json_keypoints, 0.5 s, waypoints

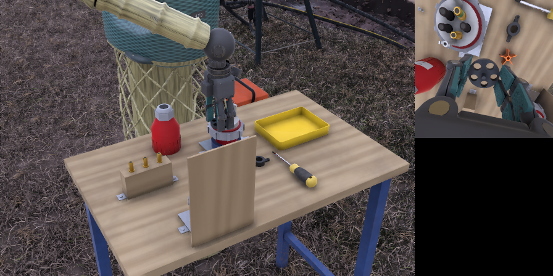R 680 -236 158, -1 2 -100, 100 -7 -2, 52. Base. Camera 1723 -943 913, -71 45 -54, 55 84 -2
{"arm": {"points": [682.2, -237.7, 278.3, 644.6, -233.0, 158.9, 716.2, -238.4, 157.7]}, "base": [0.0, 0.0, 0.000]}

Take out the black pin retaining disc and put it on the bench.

{"arm": {"points": [734.3, -293.1, 169.1, 701.1, -289.3, 49.2, 767.6, -294.2, 49.1]}, "base": [-0.1, 0.0, 0.000]}
